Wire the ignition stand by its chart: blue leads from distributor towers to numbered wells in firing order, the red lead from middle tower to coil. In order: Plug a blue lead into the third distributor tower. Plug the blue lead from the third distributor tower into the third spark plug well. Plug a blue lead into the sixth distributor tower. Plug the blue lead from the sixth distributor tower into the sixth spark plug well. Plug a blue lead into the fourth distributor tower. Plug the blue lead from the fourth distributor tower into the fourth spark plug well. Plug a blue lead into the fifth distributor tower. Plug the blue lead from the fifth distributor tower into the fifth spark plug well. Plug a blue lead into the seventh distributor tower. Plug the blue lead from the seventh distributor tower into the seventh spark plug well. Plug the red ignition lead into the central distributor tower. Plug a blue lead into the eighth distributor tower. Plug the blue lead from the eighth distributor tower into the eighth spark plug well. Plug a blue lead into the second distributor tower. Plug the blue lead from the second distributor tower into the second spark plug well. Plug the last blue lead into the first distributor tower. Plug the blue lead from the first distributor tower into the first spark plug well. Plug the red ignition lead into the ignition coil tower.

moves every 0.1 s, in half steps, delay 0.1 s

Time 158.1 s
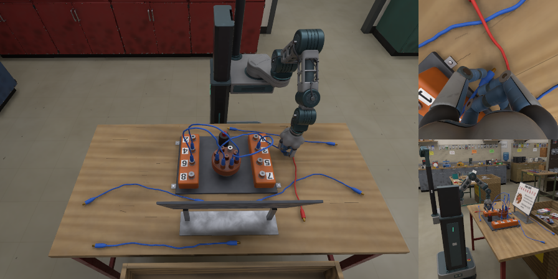C551 R594740425495600505518506402010t500483660i485500630m500512655r523500597e597623471

R479454487501498501500
R457444475503496506500
R443436464506488511500
R440432455507480518500
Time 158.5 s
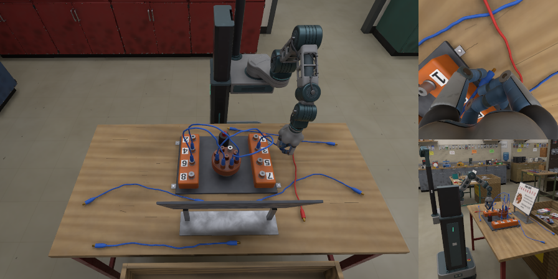C551 R587730421492600506520508402010t500483660i485500630m500512655r523500597e595621474

R440434450513468527500
R446444447519462532500
R456460445517466534500
R463474447514472534500
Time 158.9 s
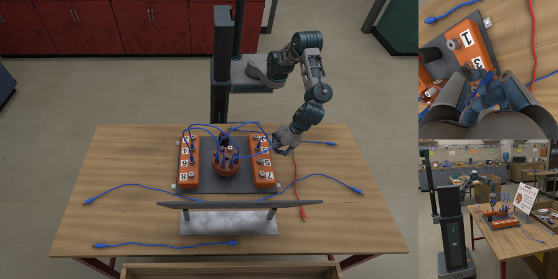C551 R575717411473595512539522411010t500483660i485500630m500512655r523500597e594624468

R467484456505486535500
R471496466485504541500
R470502476467516548500
R472504486457520553500
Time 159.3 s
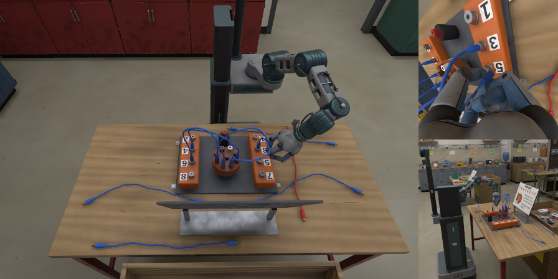C551 R567713402449585508536530412010t500483660i485500630m500512655r523500597e599637457

R473506496457516547500
R475510506466510537500
R480510512478504526500
R490508507
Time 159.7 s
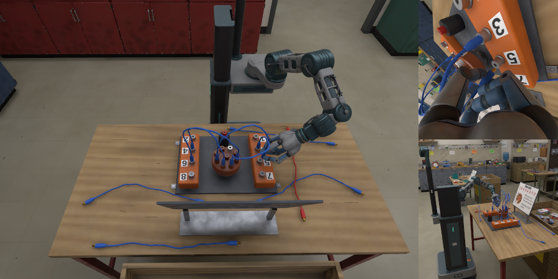C551 R560714401426567495520514403010t500483660i485500630m500512655r523500597e607638459

R497502503
hold
R500500500
hold
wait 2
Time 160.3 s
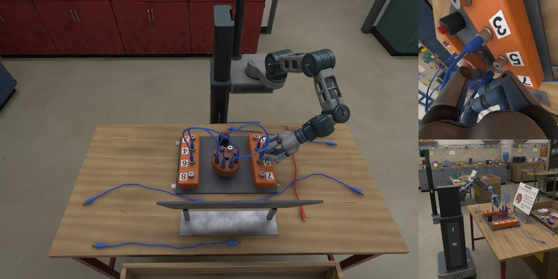C551 R560715402424564493519512403010t500483660i485500630m500512655r523500597e608638459

R499506501
R499512501501500499500
R499514501
R500512500
R500512500
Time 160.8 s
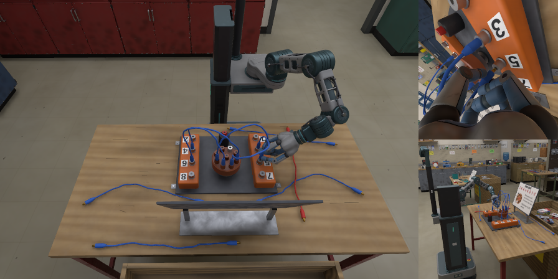C551 R559717402424565493519513403010t500483660i485500630m500512655r523500597e608639459

R500512500
hold
R500506500
hold
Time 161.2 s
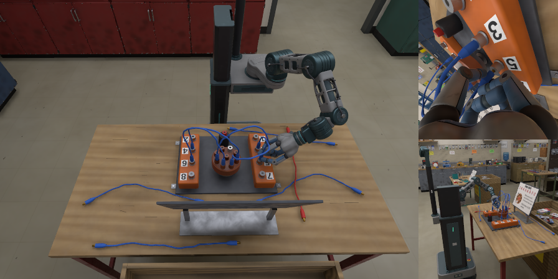C551 R560719402424565493519513403010t500483660i485500630m500512655r523500597e608640458

hold
hold
R499506501
R499512501
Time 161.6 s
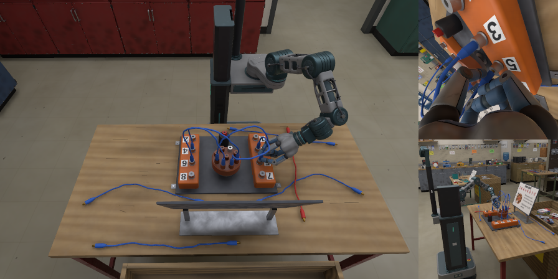C551 R560719402424565493519513403010t500483660i485500630m500512655r523500597e608640458

R499518501
R500524500
R499528499501500499500
R499526499
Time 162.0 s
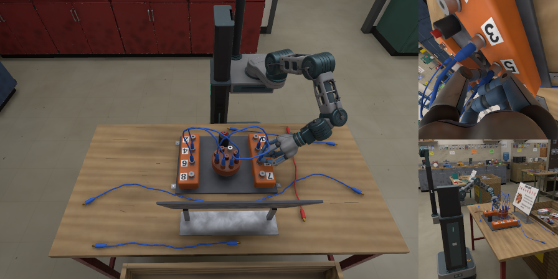C551 R560721402424564493519512403010t500483660i485500630m500512655r523500597e609641458

hold
R500516500
hold
hold
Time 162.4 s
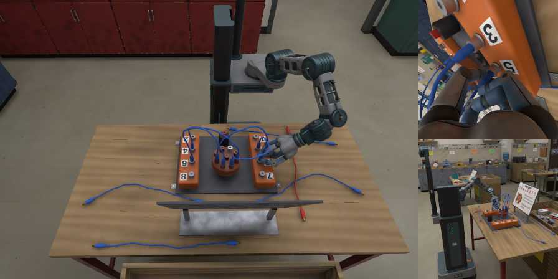C551 R560721402424564493519512403010t500483660i485500630m500512655r523500597e609642457

R499506501
R499498501
R499498501
hold
hold
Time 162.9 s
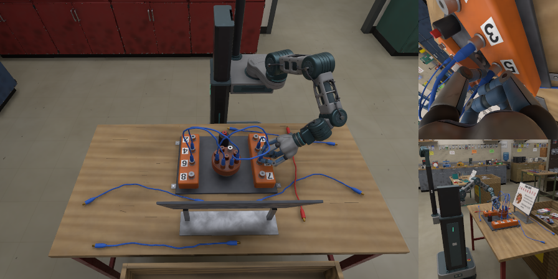C551 R560721402424565493519512403010t500483660i485500630m500512655r523500597e608641458

Rt500490498m500507500
hold
hold
Rt500488500m500507500
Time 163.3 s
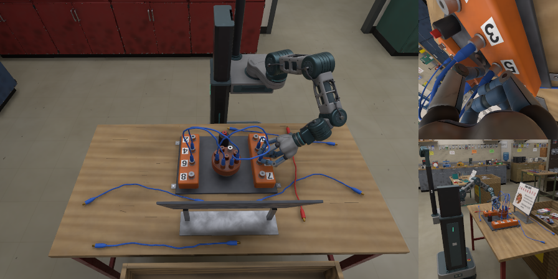C551 R559721402424565493519513403018t500478658i485500630m500515655r523500597e608641458

Rt500496500m500501501
Rt500499500m500498501
Rt500504500m500495501
Rt500504500m500496501
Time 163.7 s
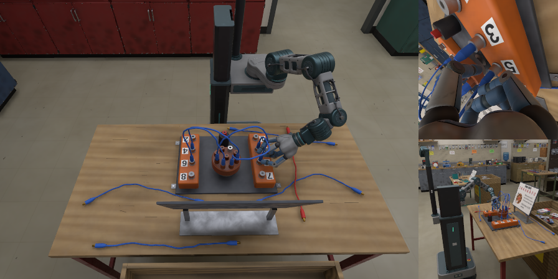C551 R559721402424565493519513403029t500470658i485500630m500519656r523500597e608641458

Rm500498501
hold
Rm500500501
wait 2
R508498500
R518496501
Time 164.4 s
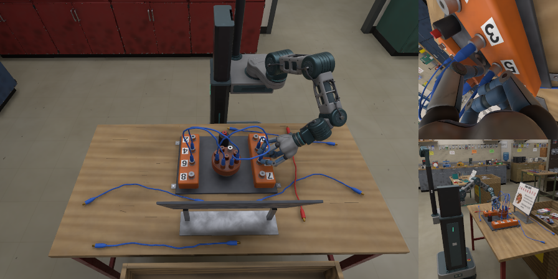C551 R559721402424565493519513403024t500474658i485500630m500516658r523500597e608641458

R530492504
R537486508500498500500
R540476528503484494500e505448538
R539470549506468489500
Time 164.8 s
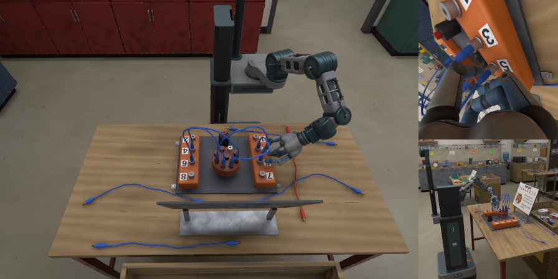C551 R565719403424565493520513403023t500474658i485500630m500516658r523500597e612640459

R520470562508454477500
R509476559512444470500
R493482555515440467500
R485486552518440464500
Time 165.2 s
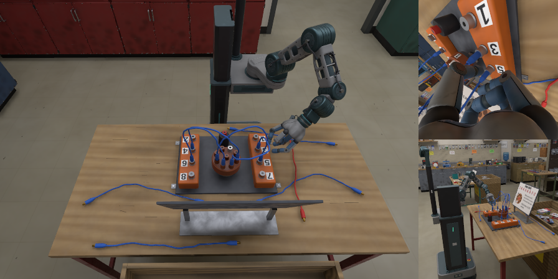C551 R571714413439575475551512415023t500474658i485500630m500516658r523500597e604618478

R478488551519440463500
R474488550524440464500
R471490550529440470500
R468494550532440476500
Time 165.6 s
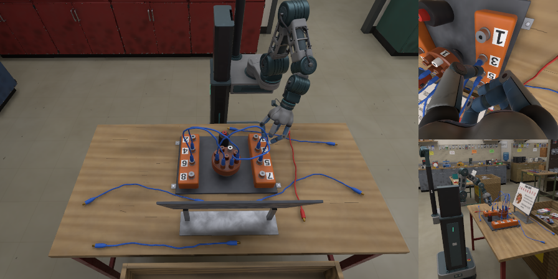C551 R569712422469588465581505441023t500474658i485500630m500516658r523500597e581607501

R464500551534440483500
R462506553534438491500
R467514551533436501500
R469520548533436510500
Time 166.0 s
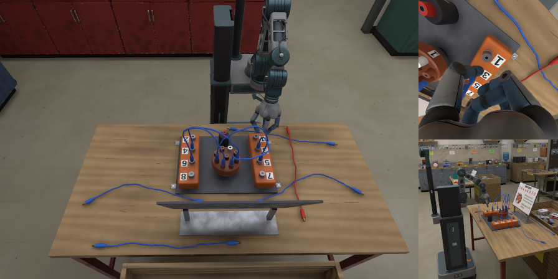C551 R563712436497598481599501487023t500474658i485500630m500516658r523500597e568607507

R474526547528438517500
R476530544527438521500
R481532543526438525500
R483534540523438528500
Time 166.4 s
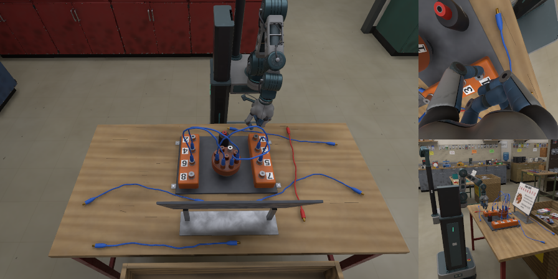C551 R557717446491600500594509534023t500474658i485500630m500516658r523500597e565607502

R483536537523440531500
R482538538523442534500
R479540536524442535500
R476538536526444537500e549520442
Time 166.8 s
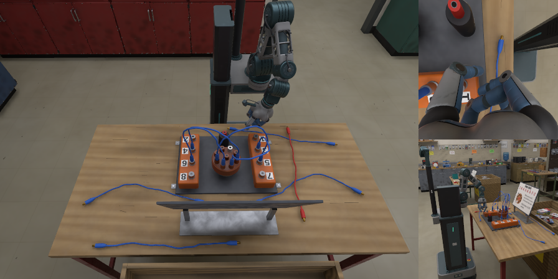C551 R553724455468594509567516573023t500474658i485500630m500516658r523500597e570608495

R466538537526448537500e546530442
R455538537523452534500e541540453
R448530533517464525500e517538474
R447518526509478517500e496526493
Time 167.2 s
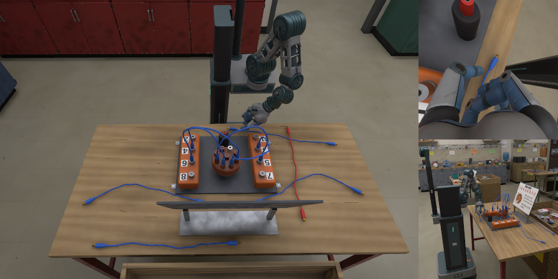C551 R545732463443581509530511595023t500474658i485500630m500516658r523500597e579614483

R463508517504492507500e487514499
Re492506500
R501500499500500500500
hold
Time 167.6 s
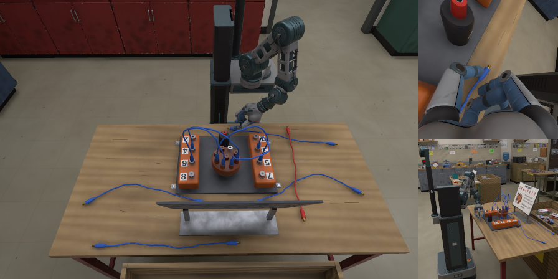C551 R538735467436576507520509598023t500474658i485500630m500516658r523500597e578618482

hold
R492520503500498500500
R484540504e504534476
R483542506e501534479
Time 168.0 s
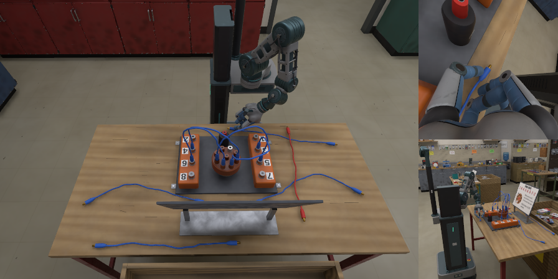C551 R537736466436576506520509598023t500474658i485500630m500516658r523500597e579619481

R486534506e494532489
R493524504e494520497
R496516501e494514500
R500510500
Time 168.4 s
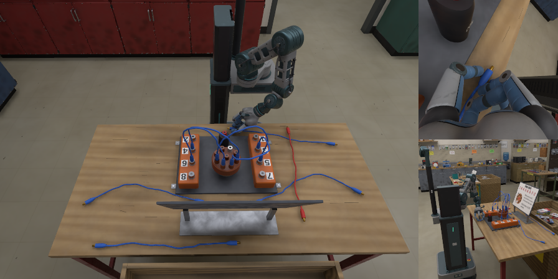C551 R534744468435576506520509598022t500474658i485500630m500515657r523500597e578625478

R500508497m500503502
Rm500506504
Rm500507504
hold
Rt500513500m500503503
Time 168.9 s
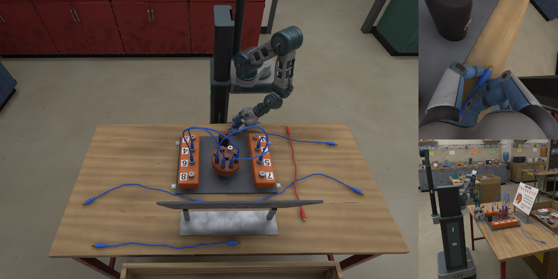C551 R534744468435576507520508598021t500474658i485500630m500513656r523500597e578626478

Rt500515498m500487493
Rt500517496m500485491
Rt500520492m500485491
Rt500521491
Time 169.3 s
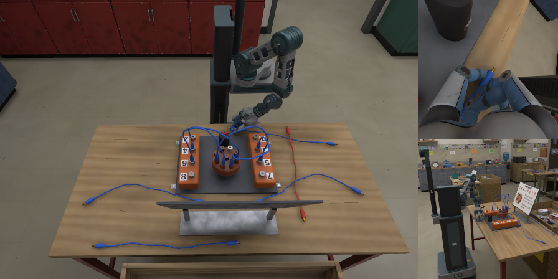C551 R534744468435576507520508598010t500482658i485500630m500512655r523500597e578626478

hold
Rt500518491
Rm500484491
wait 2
R500494500
R504478496e479486524
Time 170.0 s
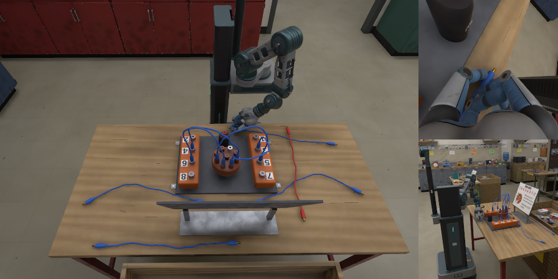C551 R534744468435576506519509598010t500485659i485500630m500514656r523500597e578626478

R517460480e476478533
R534448460497500500500m500482490e486474528
R549440444496502499500
R556434437493502496500t500515492m500481489
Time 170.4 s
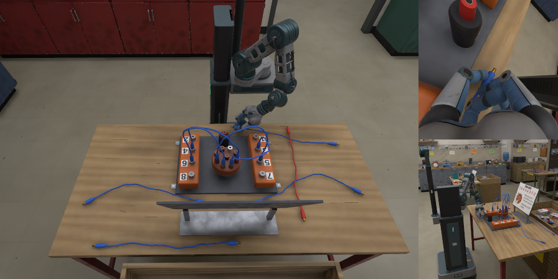C551 R539735462436577505519510598010t500487658i485500630m500516657r523500597e574622484

R556428437489502494500
R553426437483504492500
R550426437477504483500
R543426436471500478500
